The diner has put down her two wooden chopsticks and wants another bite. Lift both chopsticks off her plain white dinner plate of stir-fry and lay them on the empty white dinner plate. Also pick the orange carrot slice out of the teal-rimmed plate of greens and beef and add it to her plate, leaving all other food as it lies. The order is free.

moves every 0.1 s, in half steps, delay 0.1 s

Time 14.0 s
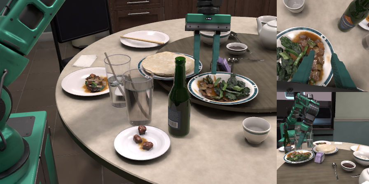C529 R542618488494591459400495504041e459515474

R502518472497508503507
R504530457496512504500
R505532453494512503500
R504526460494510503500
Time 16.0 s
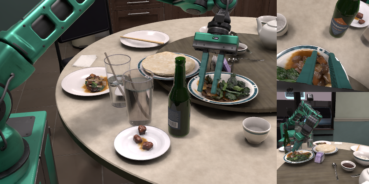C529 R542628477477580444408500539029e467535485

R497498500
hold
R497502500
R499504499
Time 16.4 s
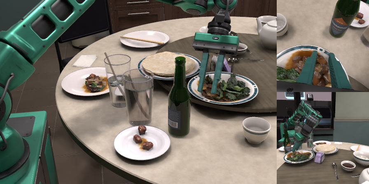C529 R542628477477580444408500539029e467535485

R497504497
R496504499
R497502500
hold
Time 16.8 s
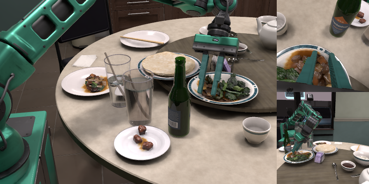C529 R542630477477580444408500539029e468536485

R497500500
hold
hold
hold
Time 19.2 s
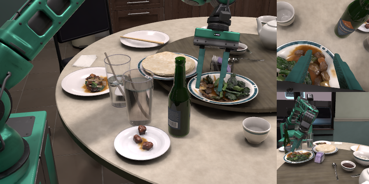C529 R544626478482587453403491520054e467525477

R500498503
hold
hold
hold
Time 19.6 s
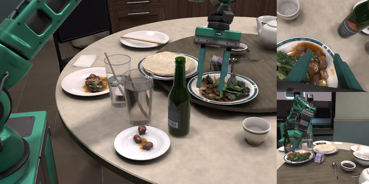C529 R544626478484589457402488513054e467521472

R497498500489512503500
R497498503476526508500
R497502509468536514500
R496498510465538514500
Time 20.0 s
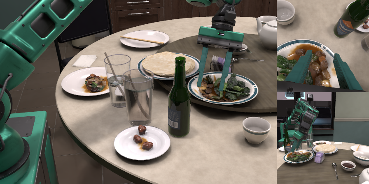C529 R544625479474583451405486527054e470529478

R493500510469532512500
R490498507476524508500e567608486
R493498502483516506500e566556458
Re552534458
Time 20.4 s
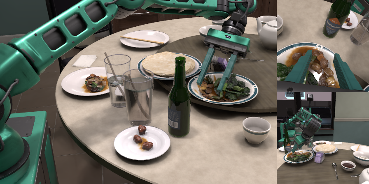C529 R544626481456569442414487550054e479553484

hold
hold
hold
R485502502504494504500
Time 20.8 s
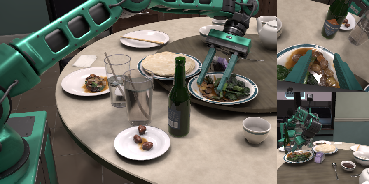C529 R544626481455568442415487551054e483552480

R475506507507486507500
R473508508506488505500
R476510508504492504500
R485508505
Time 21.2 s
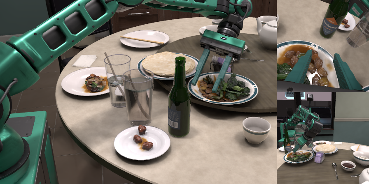C529 R540627482456568441412482544054e480548481

hold
hold
hold
R496502499
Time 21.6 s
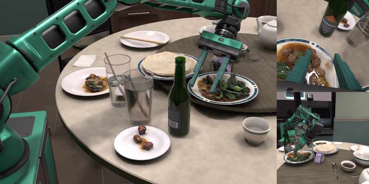C529 R539628483456568441412481543054e479547482

R496506499
R497506500
R499504499
hold
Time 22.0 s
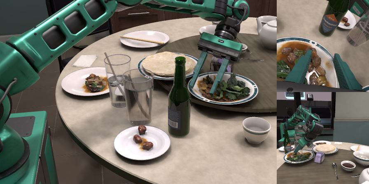C529 R539630483456568441412481543054e479548482

hold
R500498497
R501498496
R504498493
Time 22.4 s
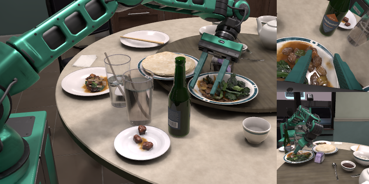C529 R539630483457568442412481543054e479548482

R504498493
R505498491
R505498494
R503498494
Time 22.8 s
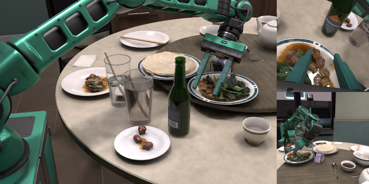C529 R541630481456568442412481543054e480549481

R499498499
hold
hold
R496498499
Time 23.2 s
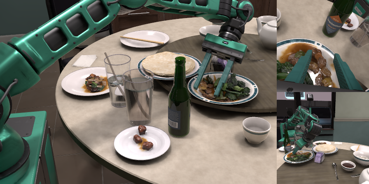C529 R542630481456568442412481543054e481550481

hold
R496496499
R496490499
R494486500500498500496
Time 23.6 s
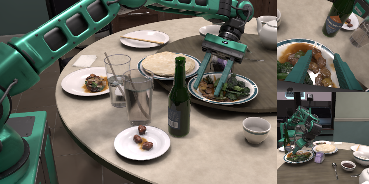C529 R542630481456568442412481543054e481550481

R497484497502484504500
R503486491503470508500
R505490488505458510500
R504496490505450513500
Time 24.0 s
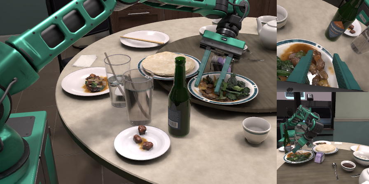C529 R542627480463568436407476529050e478547482

R504496493505448513500
R505498491505450513500
R504496493505456510500
R503500494503464508500
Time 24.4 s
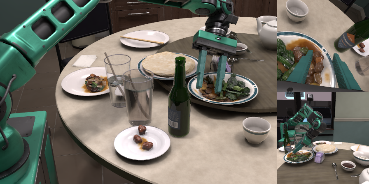C529 R544627479482568429406466492050e468543489

R500498497502478504500
hold
hold
hold
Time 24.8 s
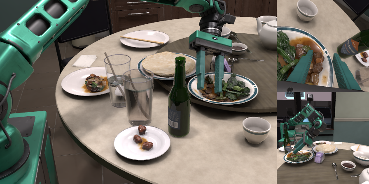C529 R544627478490568428409464479050e461542494

hold
hold
R499504499496498502474
R501508499492498506500
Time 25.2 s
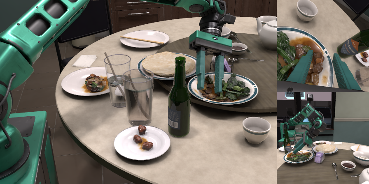C529 R544627478490568427409464479050e461541494

R501512499493498505500
R498510496
hold
R497500500
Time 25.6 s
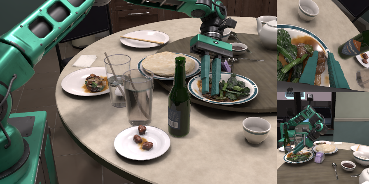C529 R545630478489565425411461479024e463546495

hold
hold
hold
hold
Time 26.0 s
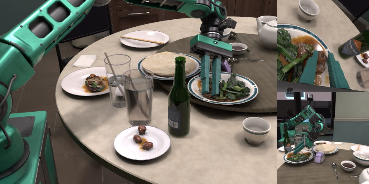C529 R545630478489565425410461479024e463546495

R496502499
R493506499
R493506499
R494504497
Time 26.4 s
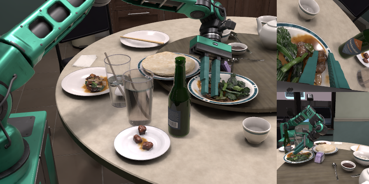C529 R545631478489565425411461479024e463546495

hold
R496500499
hold
hold
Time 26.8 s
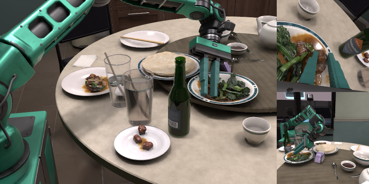C529 R544632478489565425410461479024e462546496

hold
hold
hold
R497500497
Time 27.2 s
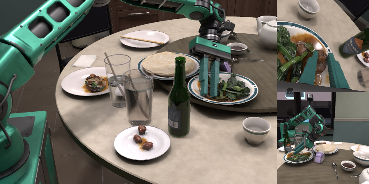C529 R544632478489565425410461479024e462546496

hold
R497498497
hold
hold
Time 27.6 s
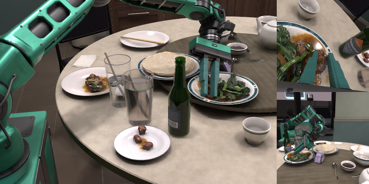C529 R544632478489565425411461479024e462546496

hold
hold
hold
hold
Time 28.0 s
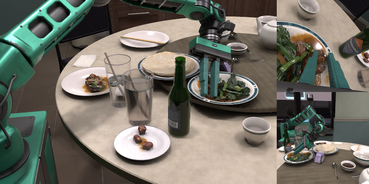C529 R544632478489565425410461479024e462546496

hold
hold
hold
hold
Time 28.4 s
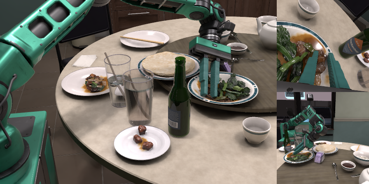C529 R544632478489565425410461479024e462546496

hold
hold
hold
R499498499500500500497
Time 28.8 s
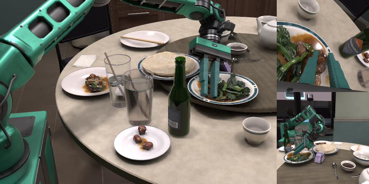C529 R544632478489565425410461479024e462546496

R499500499500500500496
R497500500
hold
R497498500500500500497
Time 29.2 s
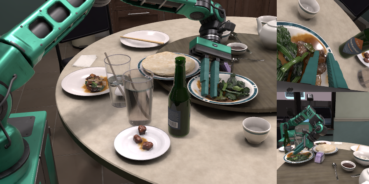C529 R544632478489565425410461479020e463546495

hold
hold
hold
hold
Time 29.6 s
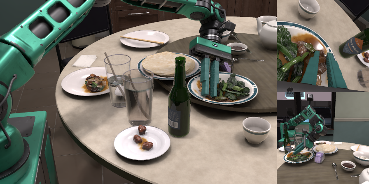C529 R544632478489565425411461479018e463546495

R497492494
R498484490
R500474489
R500466489
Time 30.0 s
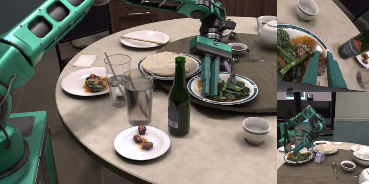C529 R545630477489565425411460479018e463546495

R500454492
R500452494
R498470496
R497488497
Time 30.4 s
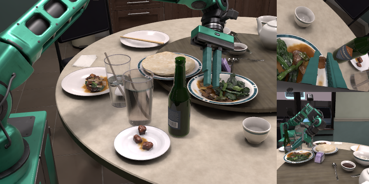C529 R545621475489565425410461479018e462541493

hold
R496498499
R493498502
R484496515500502497500
